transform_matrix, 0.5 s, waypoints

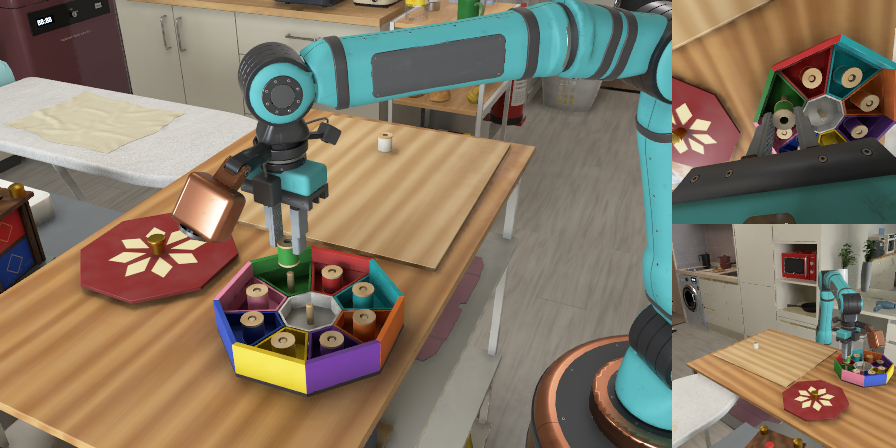R 648 433 97, 0 0 -100, -98 18 0, 28. Base. Camera 288 1107 579, 34 -79 -52, -93 -38 -2
matrix: -0.177 -0.984 -0.002 0.648 -0.984 0.177 -0.002 0.433 0.002 0.002 -1.000 0.097; gripper: 0.028
base: 0.000 0.000 0.000

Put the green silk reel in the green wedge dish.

matrix: -0.177 -0.984 0.000 0.648 -0.984 0.177 -0.001 0.434 0.001 0.000 -1.000 0.073; gripper: 0.000
